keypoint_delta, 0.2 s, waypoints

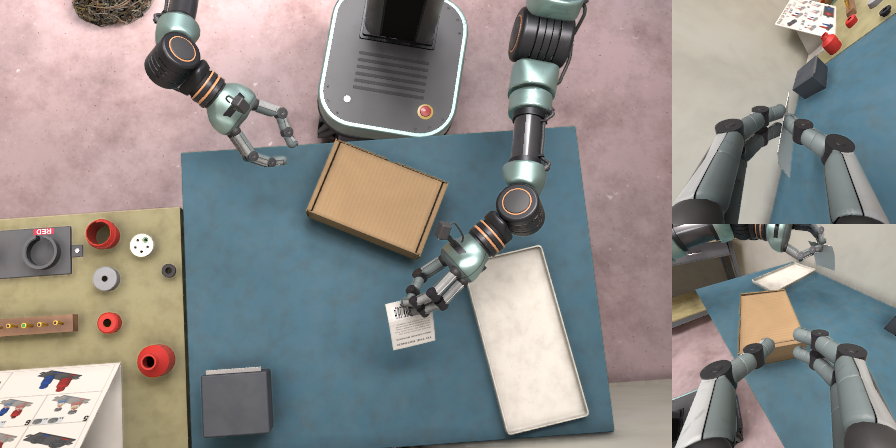R -94 1127 304, 73 45 -51, -54 -6 -84, 20, tips 0 -19 146, 12 18 147, -12 18 146. L 123 1110 39, -76 18 -63, -25 81 53, 0, tips 0 7 144, 12 -6 146, -12 -7 146. Base. Camera 2161, 0 99 15, 100 0 0

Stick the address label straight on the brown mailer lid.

R499501498502500505497500497t500500500i500499501m500500500 L499501498500501501500501501t500492496i500509496m500506498 B473521514
